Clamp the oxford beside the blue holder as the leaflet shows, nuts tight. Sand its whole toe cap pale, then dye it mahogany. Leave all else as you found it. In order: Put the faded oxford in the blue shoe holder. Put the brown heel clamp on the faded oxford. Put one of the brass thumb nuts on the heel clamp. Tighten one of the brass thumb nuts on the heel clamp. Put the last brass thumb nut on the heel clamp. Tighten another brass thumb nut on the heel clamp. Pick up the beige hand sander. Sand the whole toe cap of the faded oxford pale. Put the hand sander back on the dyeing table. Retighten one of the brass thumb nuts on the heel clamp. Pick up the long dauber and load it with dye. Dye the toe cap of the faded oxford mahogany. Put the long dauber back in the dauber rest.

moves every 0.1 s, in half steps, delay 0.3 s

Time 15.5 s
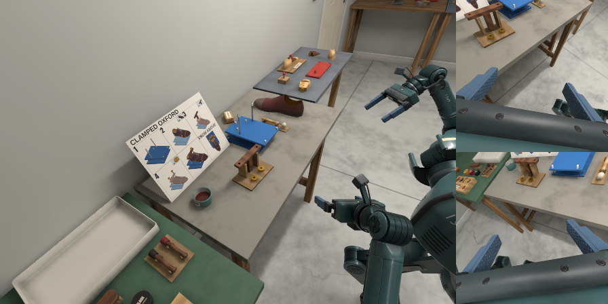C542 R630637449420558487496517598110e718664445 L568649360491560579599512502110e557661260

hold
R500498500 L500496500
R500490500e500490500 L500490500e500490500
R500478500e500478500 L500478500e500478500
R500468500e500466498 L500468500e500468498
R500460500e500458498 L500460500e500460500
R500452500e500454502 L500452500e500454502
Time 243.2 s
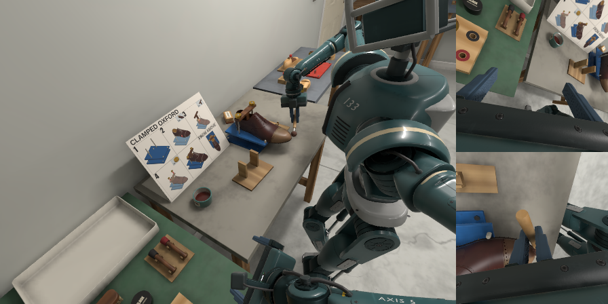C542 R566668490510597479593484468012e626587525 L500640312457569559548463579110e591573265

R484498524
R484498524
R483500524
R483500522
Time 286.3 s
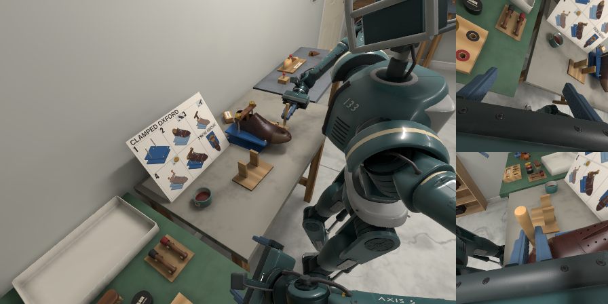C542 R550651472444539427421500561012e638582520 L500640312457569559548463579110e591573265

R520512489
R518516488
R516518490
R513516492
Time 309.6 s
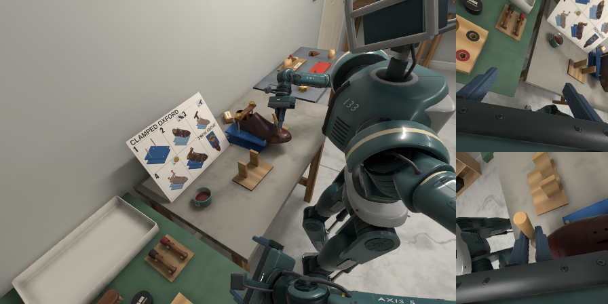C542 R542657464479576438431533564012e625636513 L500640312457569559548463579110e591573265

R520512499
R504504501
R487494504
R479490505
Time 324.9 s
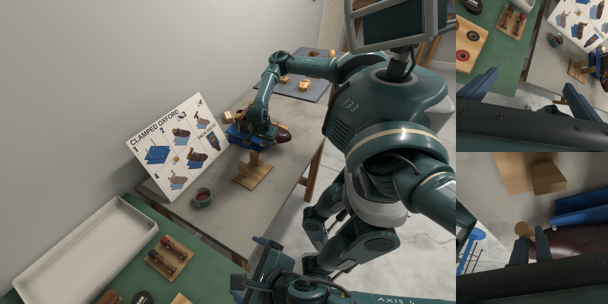C542 R531669453526591532421501561012e548602502 L500640312457569559548463579110e591573265

R509502505
R495502507
R486500510
R482500512
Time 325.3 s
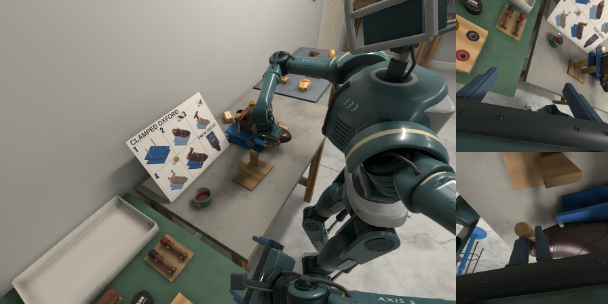C542 R535669452526591532421501561012e548602502 L500640312457569559548463579110e591573265

R480500511
R482500514
R482500514
R484500514
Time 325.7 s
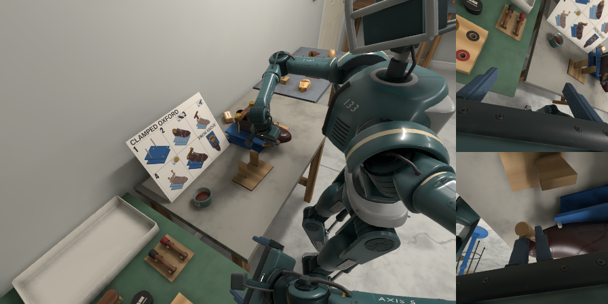C542 R532669453528591531422502562012e548602502 L500640312457569559548463579110e591573265

R490500513
hold
hold
hold
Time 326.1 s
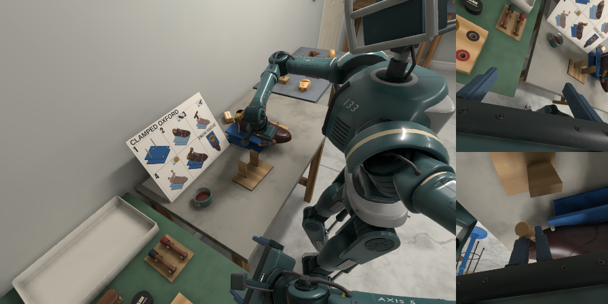C542 R528669454528591531422502562012e547602501 L500640312457569559548463579110e591573265

R510498503508496497500
R520496501513496496500e486484486
R529496498e486482484
R533500499e495490493
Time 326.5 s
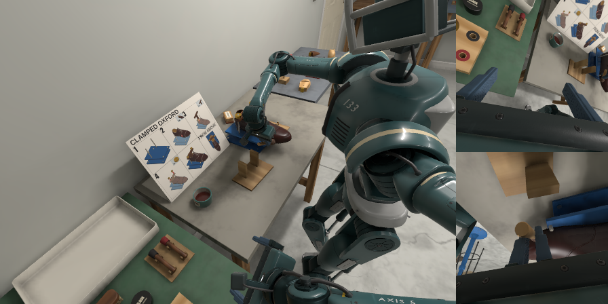C542 R528669454527591532422502562012e547602501 L500640312457569559548463579110e591573265

R532502500e500494500
R532502500503500496500e502500502
R532502500
R532504500
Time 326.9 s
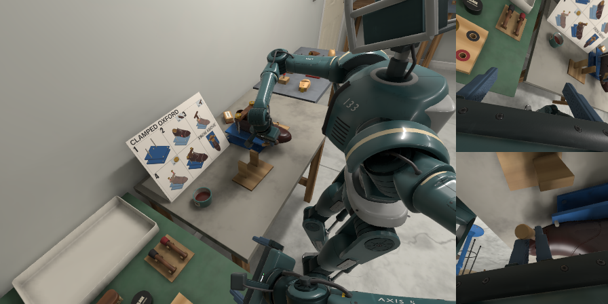C542 R533669453527589536420500561012e545599499 L500640312458569559548463579110e591573265

R532504502
R532504504
R528502504
R529504506
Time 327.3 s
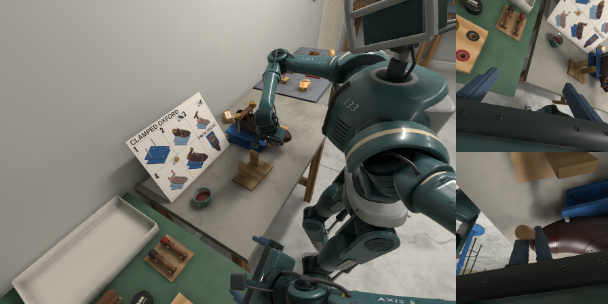C542 R539669452528589536420500561012e546599500 L500640312458569559548463579110e591573265

R529506508
R523506507
R505502505
R488498502
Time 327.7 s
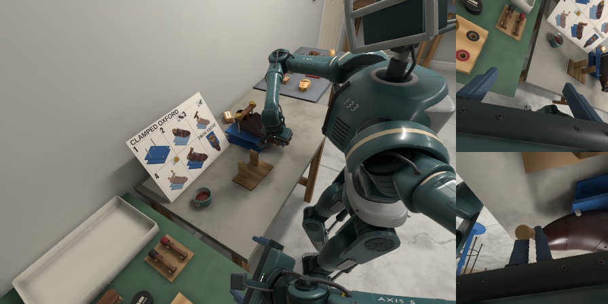C542 R545670452528589536421501561012e547600502 L500640312457569559548463579110e591573265

R476496501
R472496500
R471496502
R471498504
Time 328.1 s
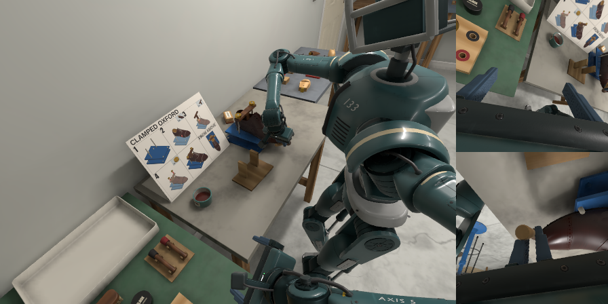C542 R545670452529589536421501561012e548600502 L500640312457569559548463579110e591573265

R471498506
R471498506
R468498510
R470500512
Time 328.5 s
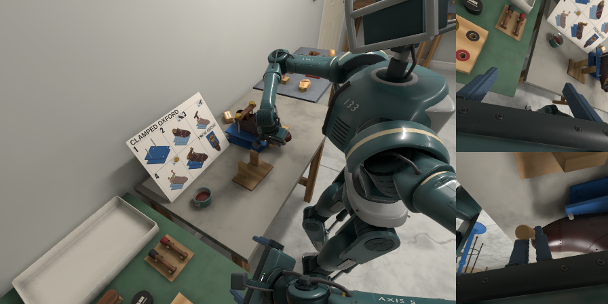C542 R539669452529588536421501561012e546600500 L500640312457569559548463579110e591573265

R472500512
R474500512
R474498514
R478498515
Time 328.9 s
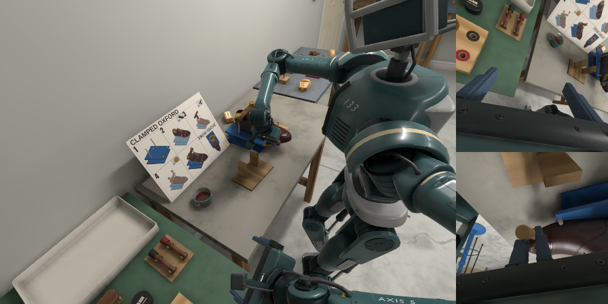C542 R533669453529589536421501561012e546599500 L500640312457569559548463579110e591573265

R495500507
R514502502
R527502498
R531502496
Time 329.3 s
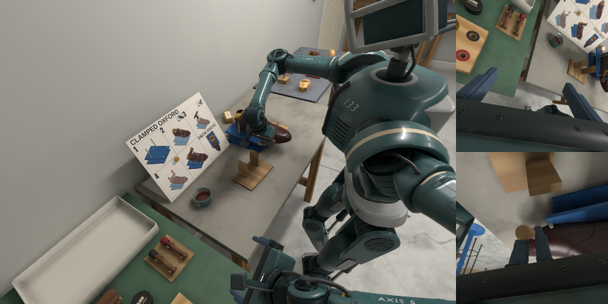C542 R529668454529589536421501561012e545599499 L500640312457569559548463579110e591573265

R533502497
R533502499
R531502498
R530502500
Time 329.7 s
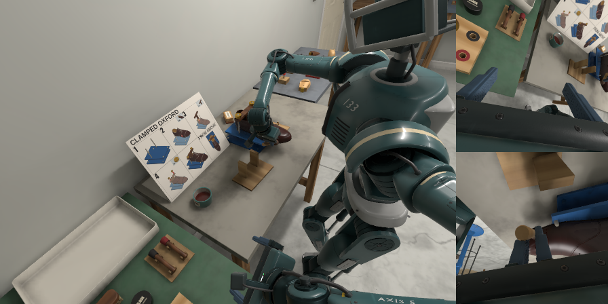C542 R534669453528589536420500560012e545599500 L500640312457569559548463579110e591573265

R530504502
R530504502
R528504502
R528504504
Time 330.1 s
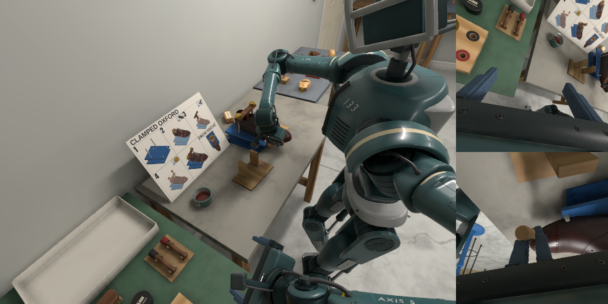C542 R539669452528589536420500561012e546600500 L500640312457569559548463579110e591573265

R527506506
R523506505e505498507
R506502503
R486496500
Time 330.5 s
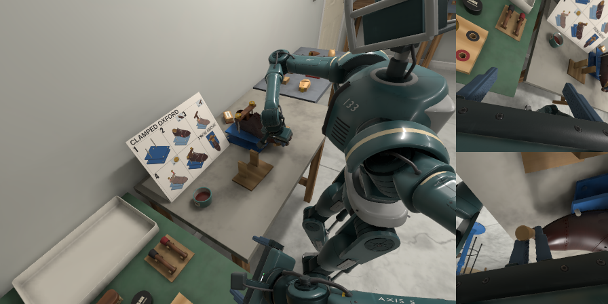C542 R545670452528589537421500561012e548601502 L500640312457569559548463579110e591573265

R476494499
R474496500
R471498502
R471498504
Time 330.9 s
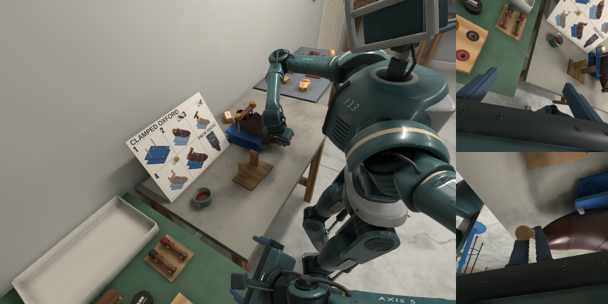C542 R545670452529588536421501561012e547600502 L500640312457569559548463579110e591573265

R471498504
R471498506
R471498508
R472500510
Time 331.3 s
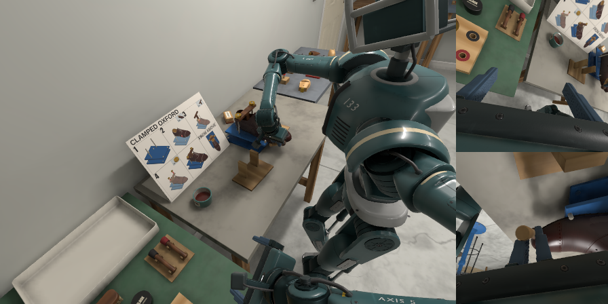C542 R539669452530588536421502561012e546600500 L500640312457569559548463579110e591573265

R472500510
R474498512
R474498514
R476500515
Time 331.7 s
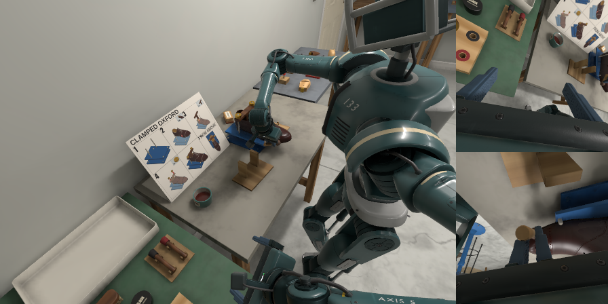C542 R533669453529589536421501561012e545599499 L500640312457569559548463579110e591573265

R486500512
R495500507
hold
hold
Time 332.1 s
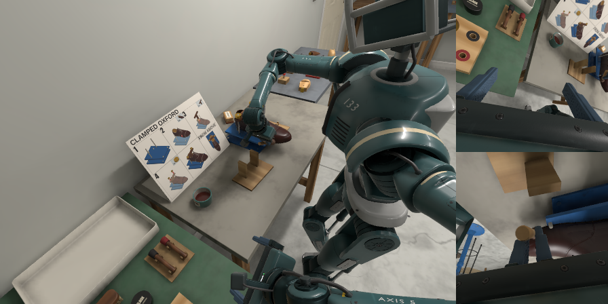C542 R528669455529589536421501561012e545599499 L500640312457569559548463579110e591573265

R512500502509498495500e488486486
R522498499516498490500e478478473
R531498496e483486477
R533500497507500495500
R533502499
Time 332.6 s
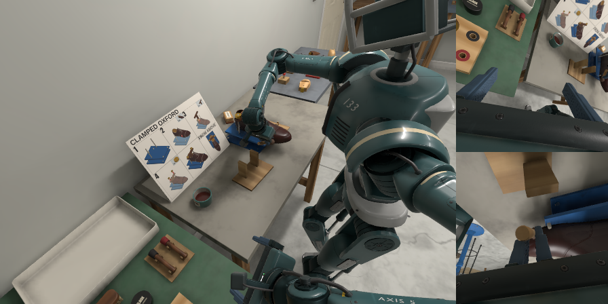C542 R528669454529588537421500561012e544597498 L500640312457569559548463579110e591573265

R532504500
R532504500
R532502500
R532502502
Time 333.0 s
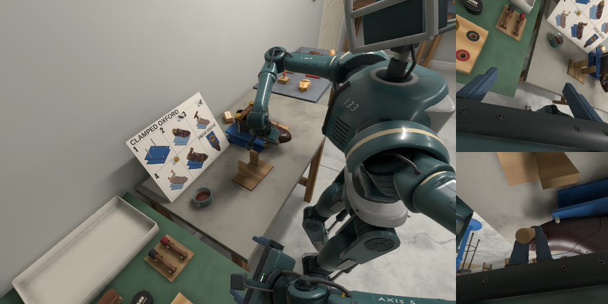C542 R534668453531585542420500560012e542595495 L500640312457569559548463579110e591573265

R532504504
R528504504
R530504504
R529506506
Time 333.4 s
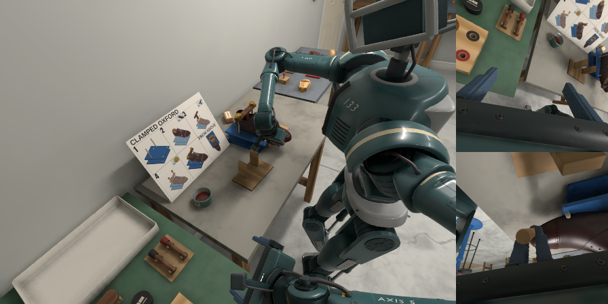C542 R540669452532585542420500560012e543596496 L500640312457569559548463579110e591573265

R523506507
R505502505
R488498500
R476496501
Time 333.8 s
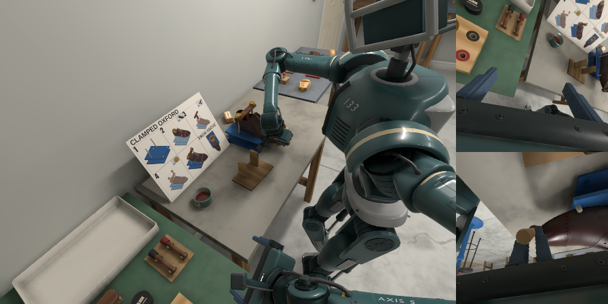C542 R546670452532585542420500561012e544597498 L500640312457569559548463579110e591573265

R472496500
R471496502
R471498504
R471500504
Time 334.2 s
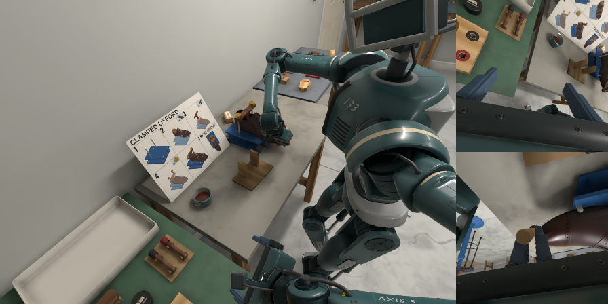C542 R544669452533585542421501561012e544597497 L500640312457569559548463579110e591573265

R473500506
R471498508
R472498510
R474500511
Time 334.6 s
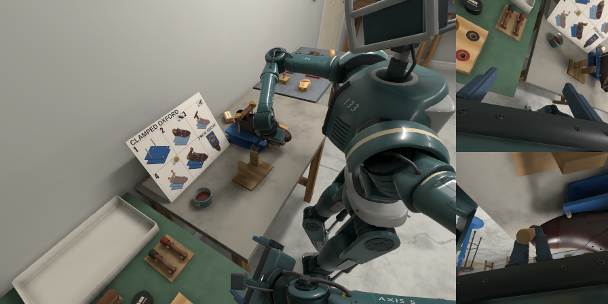C542 R539669452533585541421501561012e543597496 L500640312457569559548463579110e591573265

R474500512
R474500514
R478500515
R495500507
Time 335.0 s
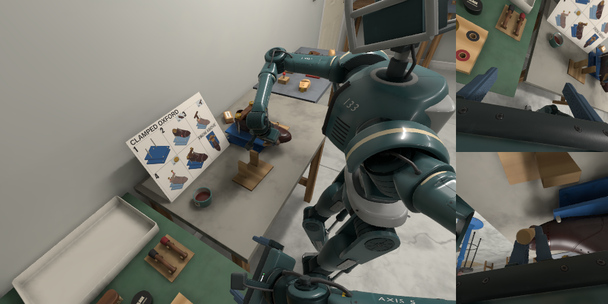C542 R533668453533585541421501561012e542596495 L500640312457569559548463579110e591573265

R514500500
R527502496
R531502494
R531502496
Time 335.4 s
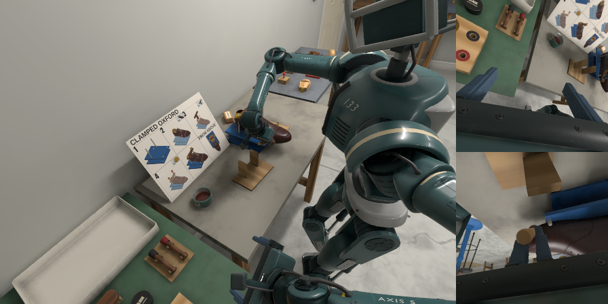C542 R529668454532585542420500561012e542596495 L500640312457569559548463579110e591573265

R531502496
R531502498500500498500
R531502498
R530502500e502496502
